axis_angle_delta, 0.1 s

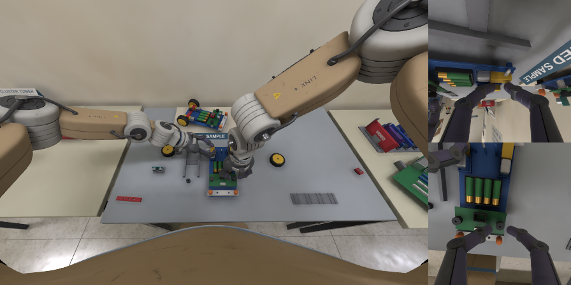R 298 -75 875, 0 -1 -100, 9 -100 1, 24, tips 0 -21 146, 0 20 146. L 437 7 855, 21 -70 -69, 96 29 1, 14, tips 0 16 146, 0 -15 147. Base. Head 0 54. Camera 92 1 1381, 58 0 -81, 0 -100 0

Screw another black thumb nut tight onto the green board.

right position: 0.1 0.0 0.0; rotation: 0.00 0.01 1.00 28.9; thumb: 0.0 0.0 0.0; index: 0.0 0.0 0.0
left position: -0.1 0.1 -0.4; rotation: 0.66 0.74 0.11 0.7; gripper: 1.7; thumb: 0.0 0.3 0.2; index: 0.0 0.0 0.0
base: 0.0 0.0 0.0
head: 0.1 0.0
